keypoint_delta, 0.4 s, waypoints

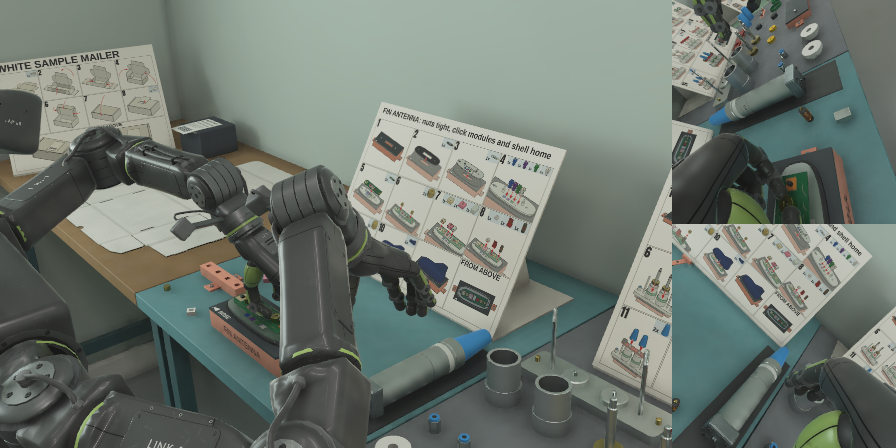R 16 489 824, 0 100 1, 69 -1 73, 96, tips 15 -12 123, 21 106 124, 4 106 125, -13 107 122, -28 104 102. L -121 590 1016, -1 100 1, -86 -1 51, 4, tips 22 -33 107, 18 -59 110, 7 -45 63, -10 -43 56, -22 -42 51. Base. Camera 641, -2 40 92, 100 6 0

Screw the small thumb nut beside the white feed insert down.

R500500500t500500500 L496501500491500484509500515t496503500i500494499m500502508r500503505l501502506 B501500500
